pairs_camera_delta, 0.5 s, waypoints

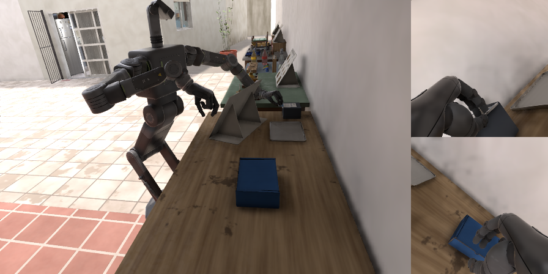R 10 -100 1104, 17 90 40, 97 -9 -22, 24, tips 15 27 125, 24 66 125, 6 66 125, -10 40 66, -22 39 60. L 491 -217 1755, 53 78 -33, -30 54 79, 0, tips 16 -39 123, 23 -54 125, 6 -54 125, -9 -40 61, -21 -39 55. Base. Camera 664, -8 -90 -42

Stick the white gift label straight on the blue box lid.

R: position x=+1 y=+0 z=+0 grip=-1 thumb thumb_x=+0 thumb_y=+0 thumb_z=+0 index index_x=+0 index_y=+0 index_z=+1 middle middle_x=+0 middle_y=-1 middle_z=-1 ring ring_x=+0 ring_y=+0 ring_z=+0 little little_x=+0 little_y=+0 little_z=+0 | L: position x=-2 y=-6 z=-1 rotation rx=-1.0 ry=+0.2 rz=-0.4 thumb thumb_x=+1 thumb_y=-11 thumb_z=-3 index index_x=-1 index_y=+8 index_z=-3 middle middle_x=+0 middle_y=+6 middle_z=-2 ring ring_x=+0 ring_y=-1 ring_z=-4 little little_x=+0 little_y=-1 little_z=-3 | base forward=+0 left=+0 turn_left=+0.0
